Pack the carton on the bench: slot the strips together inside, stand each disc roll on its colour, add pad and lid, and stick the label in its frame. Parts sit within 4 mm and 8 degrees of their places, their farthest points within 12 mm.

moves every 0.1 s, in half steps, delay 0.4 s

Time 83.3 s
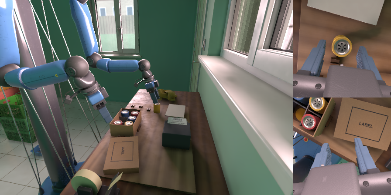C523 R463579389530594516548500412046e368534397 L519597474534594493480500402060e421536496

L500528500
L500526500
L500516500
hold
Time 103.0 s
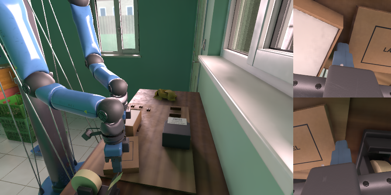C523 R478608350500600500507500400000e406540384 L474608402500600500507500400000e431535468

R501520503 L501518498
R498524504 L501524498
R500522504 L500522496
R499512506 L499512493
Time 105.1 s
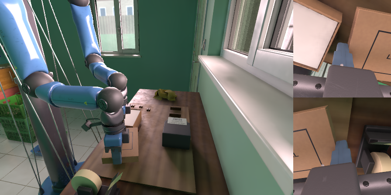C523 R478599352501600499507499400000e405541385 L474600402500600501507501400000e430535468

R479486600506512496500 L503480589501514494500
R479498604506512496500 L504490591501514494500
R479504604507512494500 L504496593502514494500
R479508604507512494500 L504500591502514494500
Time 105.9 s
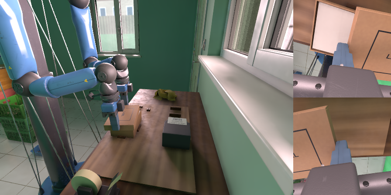C523 R471589386507600502490502400000e389542392 L476588436507600503490504401000e418542490

R495508526 L502506516
L501502503
R501500507
hold
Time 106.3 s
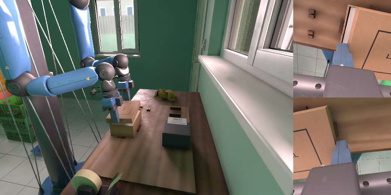C523 R468592403510599503483505402000e384542392 L476589452510599504483506402000e410542498

hold
R499504506 L500504496
R502510505 L500510496
R502516505 L500516496
R504516506 L500518496
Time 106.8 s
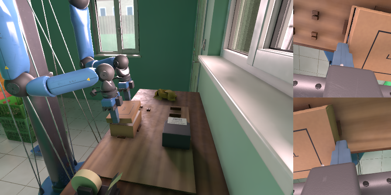C523 R468593404510599503482505402000e383542391 L477590453510599505482507402000e409542499

R507512509 L504512500
R510504511 L508506501
R510502511499498502500 L508504501497498503500
R509502510500498504500 L508506501496500505500
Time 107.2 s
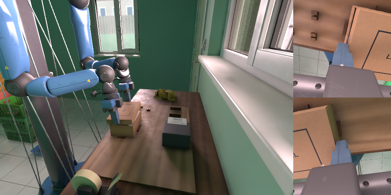C523 R468595404510599504482505402000e383542391 L477592453510599505482507402000e408542500

R507502509499500508500 L506510501494500508500
R505504509498500510500 L504514500493500510500
R503504508498500510500 L503514497493500510500
R503506508499500508500 L501516498496500509500
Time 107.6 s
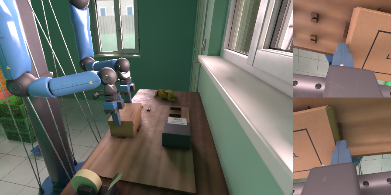C523 R469597405510599503482505402000e385542391 L478594454510599505483507402000e409542499

R501510507 L499518497
R499512506501498503500 L495520496497500501500
R499514506 L496520494
R499514506 L496522494497500501500
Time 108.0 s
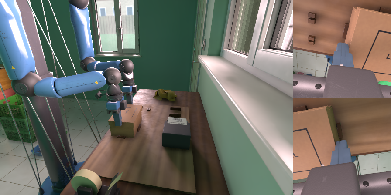C523 R470598405502600500482501402000e390542392 L479597454502600502482502402000e411542498

R501512507 L498518495
R501510507 L498516495
R501506507 L499516497
hold
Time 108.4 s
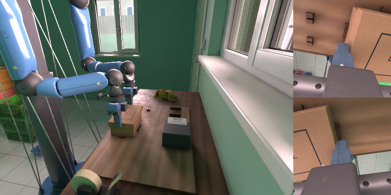C523 R470600405500600499482499402000e391542392 L479599455500600501482501402000e412542497

hold
hold
R500500504 L498512499
R500498500 L499510502
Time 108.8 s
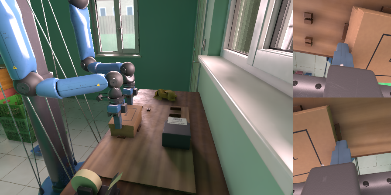C523 R470602405500600499482499402000e391542392 L479600454500600501482501402000e412542497

R501486498 L499498506
R499472497 L501484509
R502466501500500500500 L502472501
R505466509 L501468492
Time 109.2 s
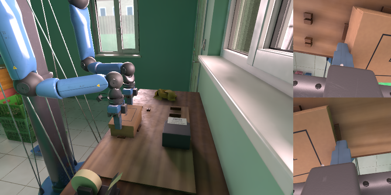C523 R470602405500600499482499402000e391542392 L479601454500600500482500402000e411542497

R511478520 L503478477
R516492529 L506492466
R520502535 L506502461
R512512523 L505510474
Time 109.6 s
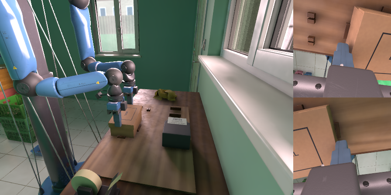C523 R470597405500600500482500402000e391542392 L479597455500600500482500402000e411542497

R507518509 L506516487
R502520501 L504520491
R499522497 L502522494
R499522497 L501522498
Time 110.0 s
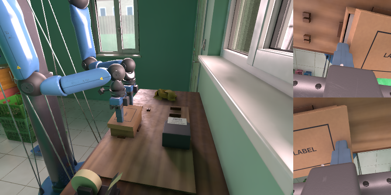C523 R472595409500600499482499402000e394542393 L479595450500600501482501402000e414542495

R498524499 L501524498
R498526499 L500522496
R498526499
hold
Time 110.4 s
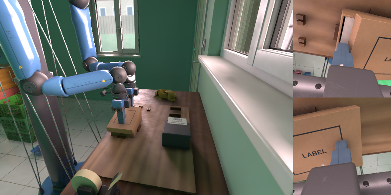C523 R473598410500600500482500402000e395542393 L480598449500600501482501402000e415542495

L502516496
hold
L502514496
R498518499 L501508498
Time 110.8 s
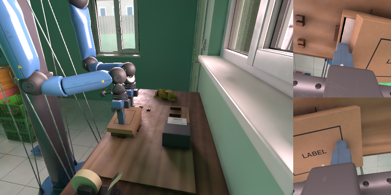C523 R473599410501600500482500402000e395542393 L480600449501600501482501402000e415542495

R499510497 L502500501
R498498495502500501500 L503494503502500501500
R497488488504500500500 L502488505506500501500
R493488471509502499500 L503488503509500499500
R490492457514502497500 L500490500510502498500
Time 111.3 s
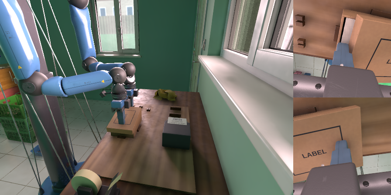C523 R473598410501600500482500402000e395542393 L480600449500600501482501402000e415542495

R489500450517502496500 L497492501510502498500
R490506452515502496500 L499492502510502498500
R492516468510502498500 L500494500512500498500
R497528486504500500500 L501496498510500498500
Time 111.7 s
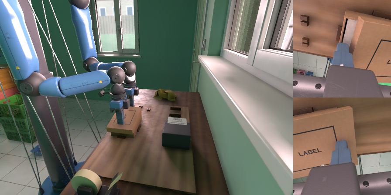C523 R472597406501600506482506402000e393542393 L481598450501600506482506402000e416542494

R501532498502500501500 L501498494507500499500
R502530505 L498500490
R502518510 L498500490
R502506512 L497502492
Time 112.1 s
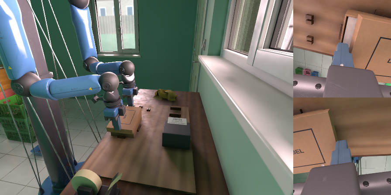C523 R470598398503599515481515403000e389542392 L480596450502599513481513403000e417542493

R502500512 L499502493
R502500512
hold
hold
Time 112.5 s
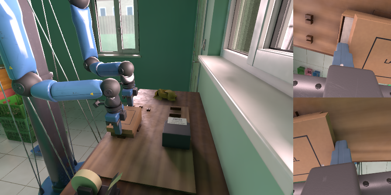C523 R471604399503599516481516403000e389542392 L480596448503599516481516403000e418542491

hold
R502494510498500499500 L499500502496500500500
R503486514496498500500 L499498506493500501500
R503480519493498501500 L502498512488500502500
R504476521491500501500 L501496513488500502500
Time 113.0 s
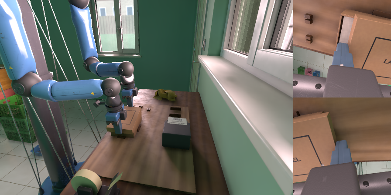C523 R471604399503599515481515403000e389542392 L480596448503599516481517403000e418542491

R503480523493500501500 L501498513490500502500
R502488525 L502498516493500501500
R505494524500498500500 L503500514
R504496521500498500500 L503500512496500500500
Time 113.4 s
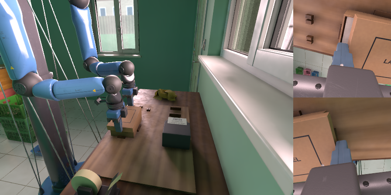C523 R471602401502599511481511402000e390542392 L480596450502599512482513403000e417542493

R503496519500500500500 L501502507
R503498514500500500500 L500502504496500500500
R503498512498500499500 L501506503495500502500
R503498512496500500500 L501510503493500501500
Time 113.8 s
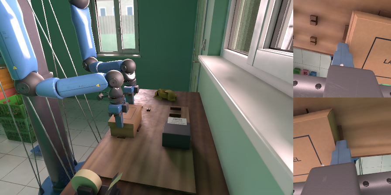C523 R472599405501600506482507402000e392542392 L481596454501600508482508402000e415542495

R503498512496500500500 L499512502491500501500
R503500512497498501500 L500512500491500501500
R502504510 L499512497
R503510508500500500500 L499514497497500501500
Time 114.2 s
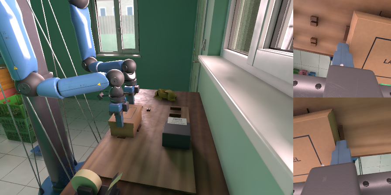C523 R472599405501600504481504402000e392542392 L481596454501600506482506402000e414542495

R501514507 L499514497
R501514507 L499514497
R501512507 L499512497
R501510507 L499510497
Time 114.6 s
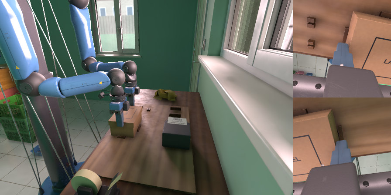C523 R472599406500600500482500402000e393542393 L481599455500600501482501402000e413542496

hold
hold
hold
R502500505 L500500500
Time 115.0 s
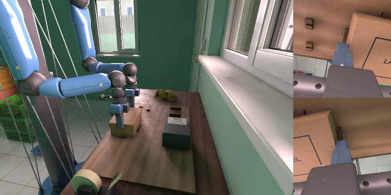C523 R472602406500600499481499402000e393542393 L481602455500600501482501402000e413542496

R501498503 L500498504
R501490498 L501490507
R500480496 L501480507
R500472500 L499474502
R500472504 L498474495
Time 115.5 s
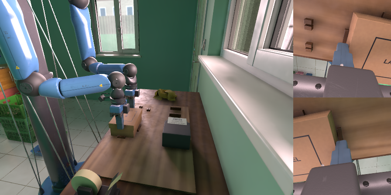C523 R472602405500600499481499402000e393542393 L481602455500600501482501402000e413542496

R502482516 L495482481
R504492526 L495492467
R507500529 L496504470
R508506532 L497510481
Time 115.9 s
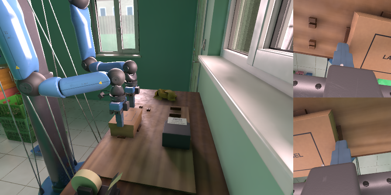C523 R472598405500600500481500402000e393542393 L481598455500600500482500402000e413542497

R507514529 L498514495
R507520529 L500518504
R507524529 L503518508
R507520529 L505518509
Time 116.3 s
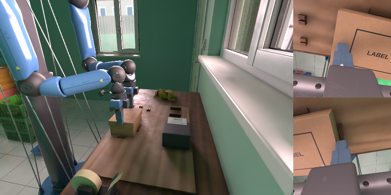C523 R472597406499600498481498402000e394542393 L480597449500600501481501402000e415542495

hold
hold
R507508525 L504516511
R506508518
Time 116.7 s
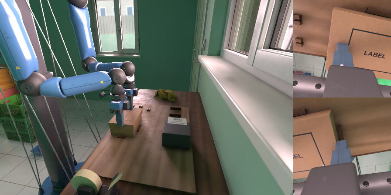C523 R472599406499600497480496402000e395542393 L479598447500600501481501402000e415542494

R503506508 L503516508
R501506498 L503516508
R500502489 L504516506
R498498484 L504516506
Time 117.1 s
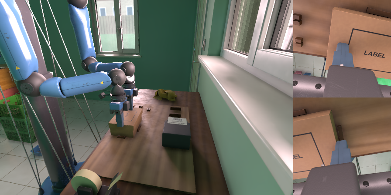C523 R472600406499600497481497402000e395542393 L479599447500600500481500402000e415542495

R498488484 L502516505
R499480493
R504480506
R507486518
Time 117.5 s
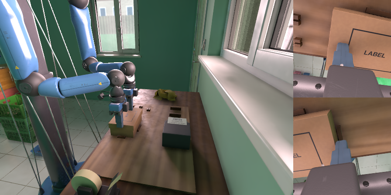C523 R471600405500600499482499402000e393542393 L479599447500600499481499402000e415542495

R508494532
R509502539
R509508534
R507512525
